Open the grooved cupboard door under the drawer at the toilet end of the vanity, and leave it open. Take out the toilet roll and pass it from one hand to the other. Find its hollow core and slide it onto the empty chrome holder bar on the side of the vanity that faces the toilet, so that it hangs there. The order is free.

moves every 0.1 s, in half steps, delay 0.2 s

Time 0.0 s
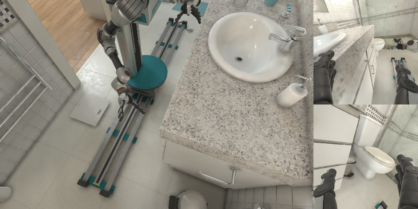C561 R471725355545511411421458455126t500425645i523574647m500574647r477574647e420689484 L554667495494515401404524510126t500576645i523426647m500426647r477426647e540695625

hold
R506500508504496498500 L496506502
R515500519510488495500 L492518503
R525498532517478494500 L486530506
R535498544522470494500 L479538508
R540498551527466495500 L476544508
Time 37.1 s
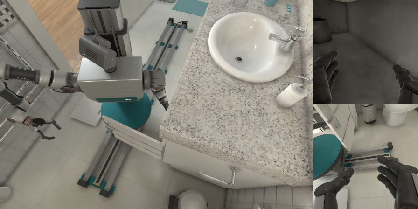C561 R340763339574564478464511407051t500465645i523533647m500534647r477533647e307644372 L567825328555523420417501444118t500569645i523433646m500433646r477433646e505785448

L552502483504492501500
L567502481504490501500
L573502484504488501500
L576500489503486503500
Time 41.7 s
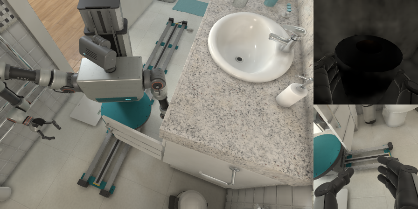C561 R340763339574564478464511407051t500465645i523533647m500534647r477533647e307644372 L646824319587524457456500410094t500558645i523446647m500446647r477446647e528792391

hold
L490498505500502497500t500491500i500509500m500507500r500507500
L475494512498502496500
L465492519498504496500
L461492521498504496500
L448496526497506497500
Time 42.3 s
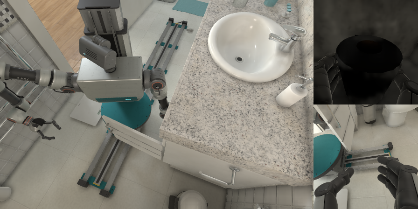C561 R340763339574564478464511407051t500465645i523533647m500534647r477533647e307644372 L644824319587523456455500411092t500557645i523447646m500447646r477448647e526793394

L436496533497508497500
L426498535500510497500
L420500535500512497500
L416500522499516499500
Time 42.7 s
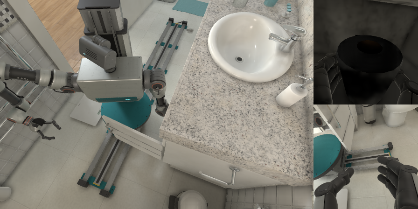C561 R340763339574564478464511407051t500465645i523533647m500534647r477533647e307644372 L632822326585521452451500413090t500557645i523448646m500448646r477449646e518795405

L413500508500518500500
L411500493500520500500
L409502483500520500500
L410502479500522500500
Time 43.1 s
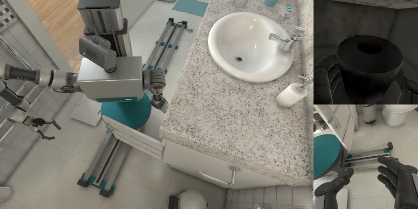C561 R340763339574564478464511407051t500465645i523533647m500534647r477533647e307644372 L614822331580520443442500418090t500556645i523449646m500449646r477449646e508795421

L410500482500524500500
L409500486499526499500
L408500493499526499500
L408500499499528499500
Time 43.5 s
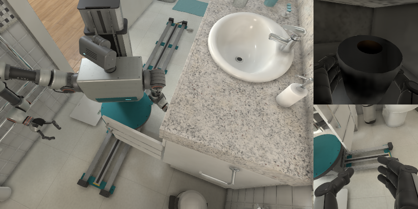C561 R340763339574564478464511407051t500465645i523533647m500534647r477533647e307644372 L594822327570521432430501428090t500556645i523449646m500449646r477449646e505792432

L408500501497528497500
L408500510497528497500
L409500518497526500500
L409500527496524502500
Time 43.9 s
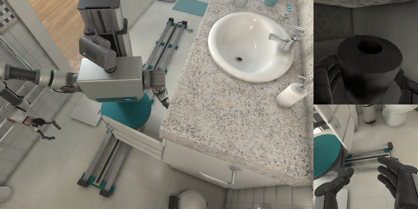C561 R340763339574564478464511407051t500465645i523533647m500534647r477533647e307644372 L573822326556519420418501443090t500556645i523449646m500449646r477449646e510786446

L410500531494524500500
L409500535496526502500
L411498540496526504500
L414496545499528510500
